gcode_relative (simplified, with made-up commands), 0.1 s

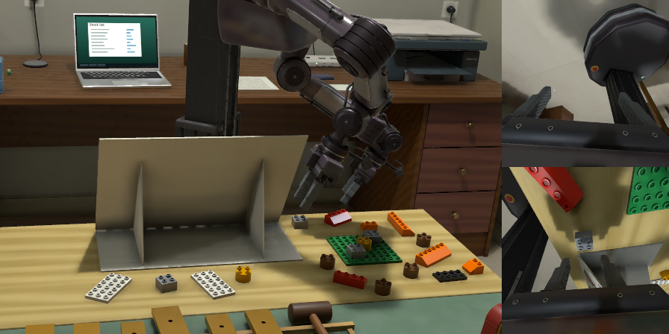R 196 -145 808, -37 -23 -90, 52 -85 0, 49. L 185 350 643, -46 -19 -87, 21 -97 10, 110. Base. Camera 642 -1711 1472, -33 88 -34, 93 37 6

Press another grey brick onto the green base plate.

T1 G91 G1 X-0.2 Y-0.5 Z-8.8
